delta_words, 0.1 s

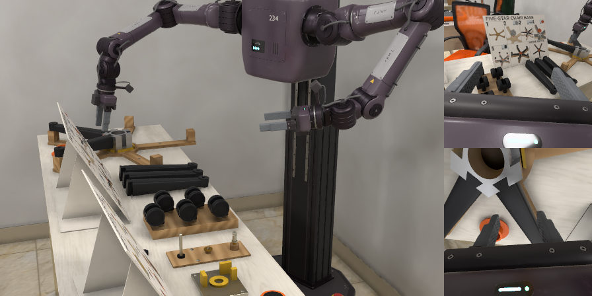R -439 613 2150, -17 98 -5, 51 4 -86, 58. L 122 455 1628, -97 15 17, 17 2 98, 110. Base. Camera 735, 0 31 95, 100 0 0

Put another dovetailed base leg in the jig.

R right 25 up 1 near 50 tipaway 4 ccw 22 tipleft 6 close 3 L right 0 B500500500
